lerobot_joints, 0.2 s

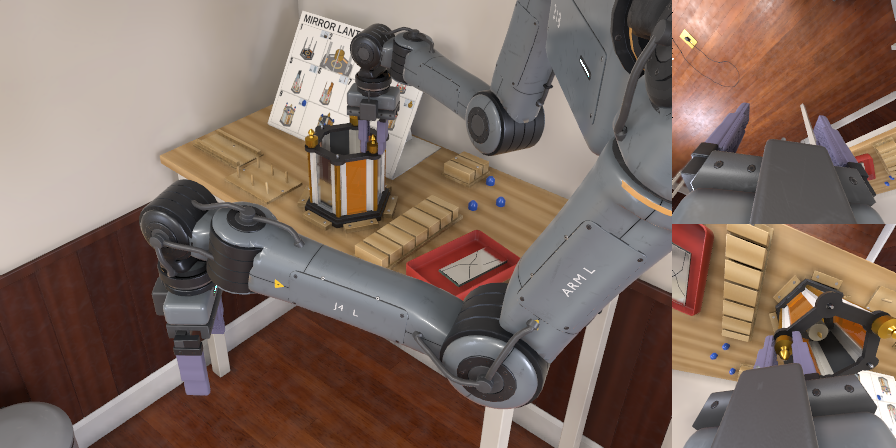R joints 6 4 63 88 -35 -96 -104, 291 -586 177, 0 0 -100, 97 -23 0, 25. L joints 16 -6 -21 85 1 -103 21, 496 63 247, 0 0 -100, 0 -100 0, 94. Torso joints 656. Base. Camera 282 712 917, 6 -81 -58, -100 -5 -3
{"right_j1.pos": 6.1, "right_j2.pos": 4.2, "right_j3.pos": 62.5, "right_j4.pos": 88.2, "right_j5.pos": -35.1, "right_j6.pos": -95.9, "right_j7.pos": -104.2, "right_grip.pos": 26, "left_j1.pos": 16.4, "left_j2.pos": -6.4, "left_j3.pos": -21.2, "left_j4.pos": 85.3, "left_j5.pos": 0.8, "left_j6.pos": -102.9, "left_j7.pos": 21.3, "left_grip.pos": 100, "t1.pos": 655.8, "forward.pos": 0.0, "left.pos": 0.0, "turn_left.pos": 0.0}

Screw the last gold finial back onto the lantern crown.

{"right_j1.pos": 4.7, "right_j2.pos": 3.7, "right_j3.pos": 59.5, "right_j4.pos": 89.5, "right_j5.pos": -22.2, "right_j6.pos": -95.6, "right_j7.pos": -85.1, "right_grip.pos": 0, "left_j1.pos": 16.4, "left_j2.pos": -6.4, "left_j3.pos": -21.2, "left_j4.pos": 85.3, "left_j5.pos": 0.8, "left_j6.pos": -102.9, "left_j7.pos": 21.3, "left_grip.pos": 100, "t1.pos": 655.8, "forward.pos": -0.1, "left.pos": 0.0, "turn_left.pos": 0.0}
